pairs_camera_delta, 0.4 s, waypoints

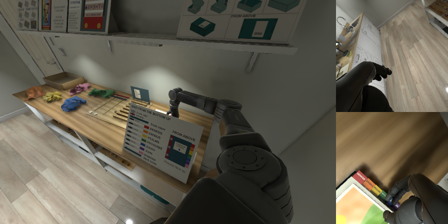R -5 53 821, -67 49 56, 68 71 19, 17, tips 15 31 124, 24 63 126, 6 63 125, -10 40 61, -21 40 56. L -474 304 66, 0 78 62, 96 18 -22, 96, tips 15 12 123, 21 -106 124, 4 -106 125, -13 -107 122, -28 -104 102. Base. Head -43 39. Camera 623, 0 -78 -62

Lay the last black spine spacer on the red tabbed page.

R: position x=+30 y=-56 z=-68 rotation rx=+5.7 ry=-8.5 rz=-19.4 grip=+10 thumb thumb_x=+0 thumb_y=-5 thumb_z=+1 index index_x=-1 index_y=+5 index_z=+0 middle middle_x=+0 middle_y=+5 middle_z=+1 ring ring_x=+0 ring_y=+0 ring_z=+4 little little_x=+0 little_y=-1 little_z=+4 | L: position x=+1 y=+0 z=-1 | base forward=+0 left=+0 turn_left=+0.0 | head pan=+0.2 tilt=+0.0
